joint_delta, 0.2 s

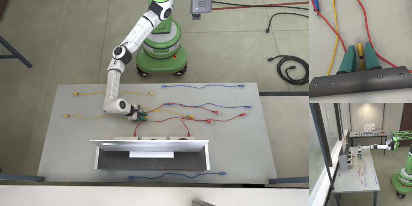R joints 49 74 -80 46 -73 87 -93, 931 -121 18, 3 57 -82, 100 -5 0, 24. Torso joints 302. Base. Camera 1330 -16 1181, -39 -3 -92, 1 100 -4

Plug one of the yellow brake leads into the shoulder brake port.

R500500500499500500500476
